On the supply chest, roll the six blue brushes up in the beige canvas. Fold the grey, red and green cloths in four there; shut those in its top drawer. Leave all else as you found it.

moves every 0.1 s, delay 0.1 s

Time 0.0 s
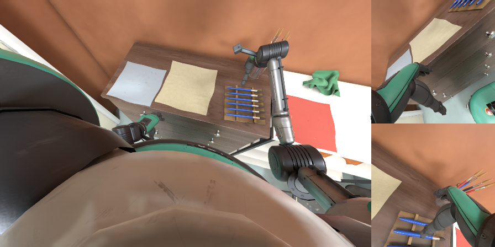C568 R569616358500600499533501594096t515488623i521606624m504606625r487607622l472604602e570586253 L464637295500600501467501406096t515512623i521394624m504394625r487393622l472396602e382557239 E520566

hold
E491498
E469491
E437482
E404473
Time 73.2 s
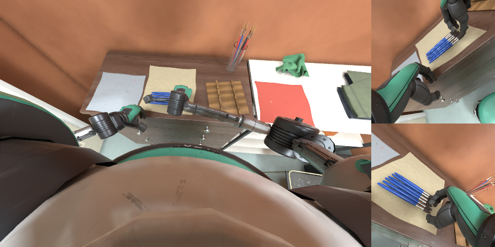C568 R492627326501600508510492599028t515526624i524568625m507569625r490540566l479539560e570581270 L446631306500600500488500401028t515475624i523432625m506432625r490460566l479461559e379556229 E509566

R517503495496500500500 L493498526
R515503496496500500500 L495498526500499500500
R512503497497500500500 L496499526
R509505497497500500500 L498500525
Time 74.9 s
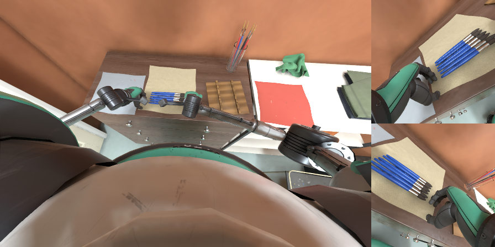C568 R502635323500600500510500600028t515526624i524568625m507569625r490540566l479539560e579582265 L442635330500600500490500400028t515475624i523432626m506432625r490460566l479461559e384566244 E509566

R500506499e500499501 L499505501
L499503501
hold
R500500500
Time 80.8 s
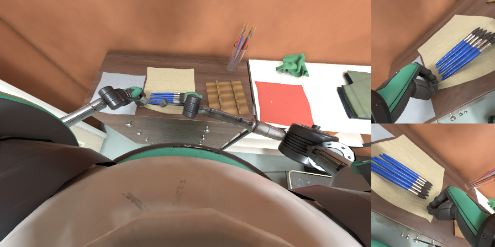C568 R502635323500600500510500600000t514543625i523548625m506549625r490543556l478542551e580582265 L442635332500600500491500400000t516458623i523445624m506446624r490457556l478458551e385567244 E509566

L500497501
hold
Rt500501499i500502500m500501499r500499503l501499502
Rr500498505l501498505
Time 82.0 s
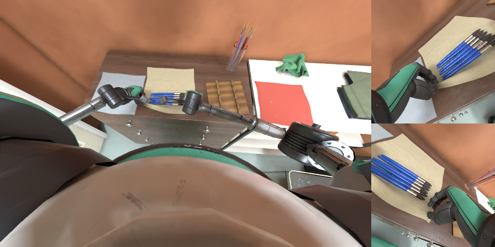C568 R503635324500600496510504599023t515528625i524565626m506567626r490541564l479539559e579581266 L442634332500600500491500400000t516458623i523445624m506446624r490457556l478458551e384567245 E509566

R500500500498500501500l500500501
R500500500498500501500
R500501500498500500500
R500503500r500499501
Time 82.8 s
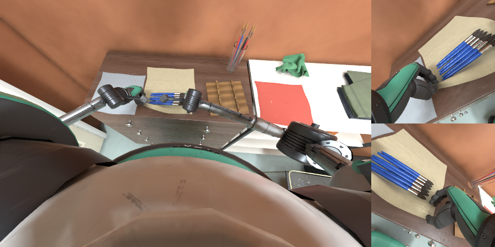C568 R503637324499600492510508599030t515524624i524569625m506569625r490540566l479539560e578581266 L442634332500600500491500400000t516458623i523445624m506446624r490457556l478458551e384567245 E509566

hold
hold
hold
hold
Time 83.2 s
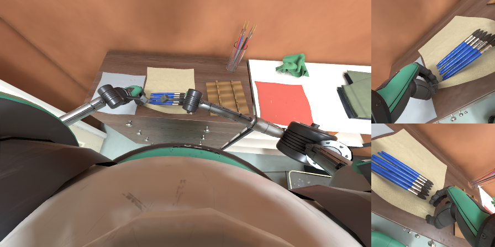C568 R503637324499600492510508599030t515524624i524569625m506569625r490540566l479539560e578581266 L442634332500600500491500400000t516458623i523445624m506446624r490457556l478458551e384567245 E509566

R500501500
R500503500
R500504499
R500504499i500501501
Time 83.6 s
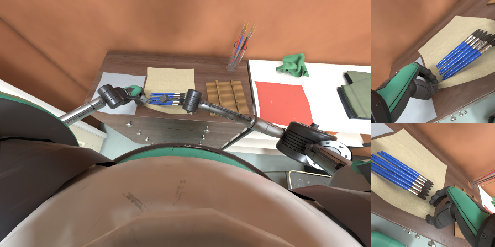C568 R503637324499600492510508599029t515524624i523568625m506569625r490540566l479539560e578582266 L442634332500600500491500400000t516458623i523445624m506446624r490457556l478458551e384567245 E509566

hold
Ri501502501
Rm500501501
hold
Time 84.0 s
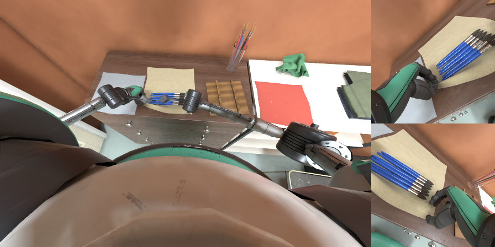C568 R502637324499600493510507599029t515524624i523568625m506569625r490540566l479539560e578582266 L442634332500600500491500400000t516458623i523445624m506446624r490457556l478458551e384567245 E509566

Ri501503501
Rm501502501
Ri501504501
hold
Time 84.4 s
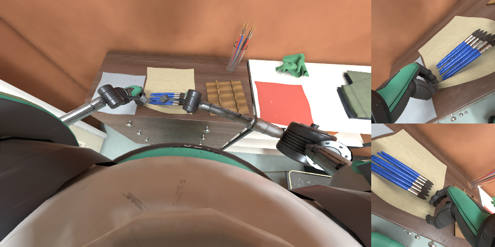C568 R503637324499600493510507599029t515524624i524568625m507569625r490540566l479539560e578582266 L442634332500600500491500400000t516458623i523445624m506446624r490457556l478458551e384567245 E509566

hold
R500504499m500502501
R500504499500500500500i500505501
R500504498502499500500i500505500
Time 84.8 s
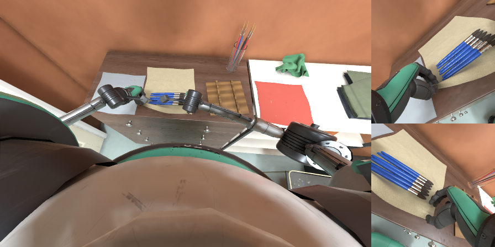C568 R503637324499600493510507599029t515524624i524568625m507569625r490540566l479539560e578582266 L442634332500600500491500400000t516458623i523445624m506446624r490457556l478458551e384567245 E509566

R500504498503499500500
R500503499m500502500
R500503500
Rm499502501
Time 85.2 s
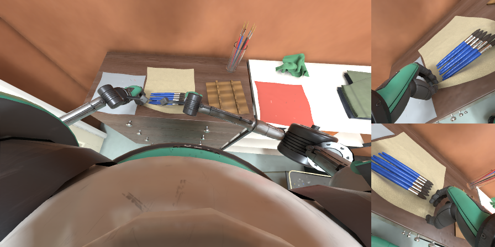C568 R502637324499600497510503599031t515524624i524571625m507569625r490540566l479539560e579582265 L442634332500600500491500400000t516458623i523445624m506446624r490457556l478458551e384567245 E509566

R500503500i501501501
Ri501500501
Rm500502501
R501504499
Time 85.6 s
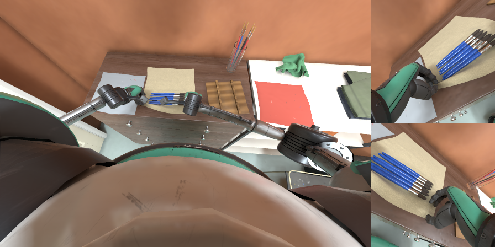C568 R502637324499600497510503599031t515524624i524571626m506570625r490540566l479539560e579582266 L442634332500600500490500400000t516458623i523445624m506446624r490457556l478458551e384567245 E509566

hold
Ri501500500
Ri500499500m500501501
Rt500505500i500494500m500495500
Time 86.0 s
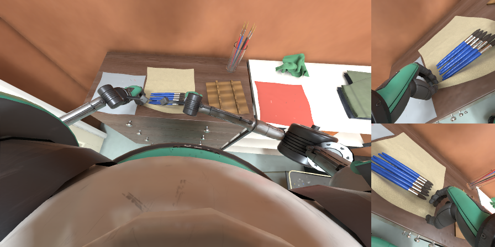C568 R502637324499600497510503599031t515524624i524570626m506570625r490540566l479539560e579582265 L442634332500600500491500400000t516458623i523445624m506446624r490457556l478458551e384567245 E509566

hold
Rt500505500i500494500m500495500
Rt500504500i500494500m500495500
Rt500504500i500494500m500495500
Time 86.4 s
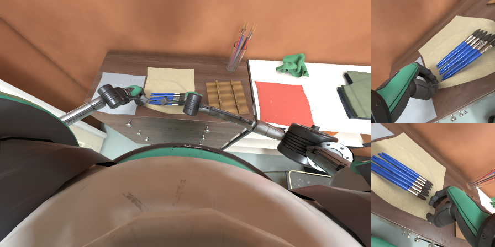C568 R502637324499600497510503599020t515529624i524564626m506564625r490540566l479539560e579582265 L442634332500600500491500400000t516458623i523445624m506446624r490457556l478458551e384567245 E509566

Rt500504500i500494500m500495500
Rt500504500i500494500m500495500
Rt500504500i500494500m500495500
Rt500504500i500494500m500495500
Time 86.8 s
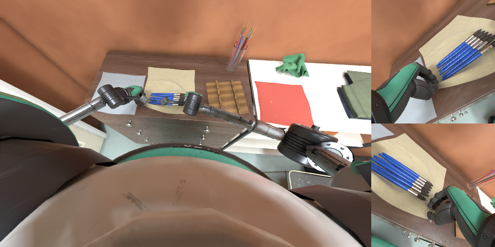C568 R502637324499600497510503599008t515534624i524557626m506558625r490540566l479539560e579582265 L442634332500600500491500400000t516458623i523445624m506446624r490457556l478458551e384567245 E509566

R501505499t500505500i500493499m500495500
R501505499499500499500t499505500i500493499m500495500
R500504498t499505500m500495500
Rt500506500i499496499m500495500
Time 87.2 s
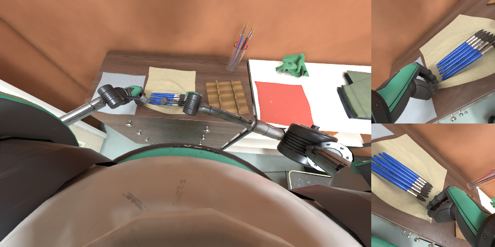C568 R502637324499600497510503599000t515539625i525550626m506551625r490540566l479539560e579582265 L442634332500600500491500400000t516458623i523445624m506446624r490457556l478458551e384567245 E509566

Rt500507500
Rt500506498m500498499r500500499
Rt501511496i498494498m499495498r500501498l500500498
Rt501516494i497493497m499491496r500500497
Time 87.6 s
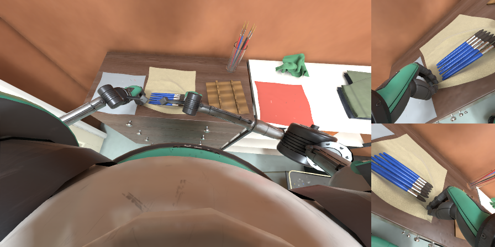C568 R502637324500600497510503599000t515540626i524549625m506550626r490540566l479539560e579582266 L442634332500600500491500400000t516458623i523445624m506446624r490457556l478458551e384567245 E509566

R501504499t501516495r500500497l501500497
Rr500500497
Rr500500497l501501497
Rr500500497
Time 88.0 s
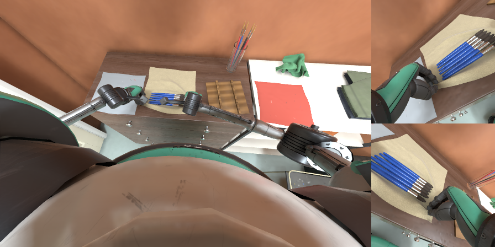C568 R502637324500600496510504599000t515540626i523548625m506550626r490540562l479539556e579582266 L442634332500600500491500400000t516458623i523445624m506446624r490457556l478458551e384567245 E509566

Rr500500497l500500498
Rr500500497l500500498
Rl500500498
Rr500501498l500501498
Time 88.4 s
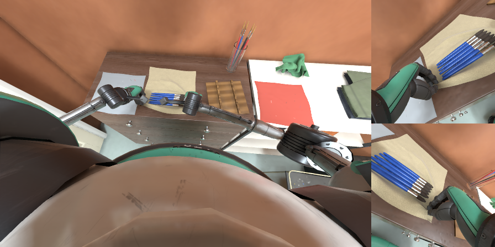C568 R502637324500600497510504599000t515540626i523548625m506550626r491540559l479540553e579582266 L442634332500600500491500400000t516458623i523445624m506446624r490457556l478458551e384567245 E509566

hold
Rl500501499
Rr499501499l500501499
hold
